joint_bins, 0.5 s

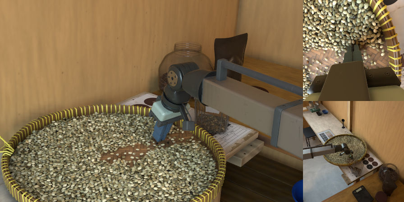R joints 16 88 144 193 1 -65 -4, 938 -244 21, 38 -8 -92, -21 -98 0, 6. Camera 283 590 591, 58 -71 -40, -76 -65 3

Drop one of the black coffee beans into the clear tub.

130 140 128 127 123 117 143 17
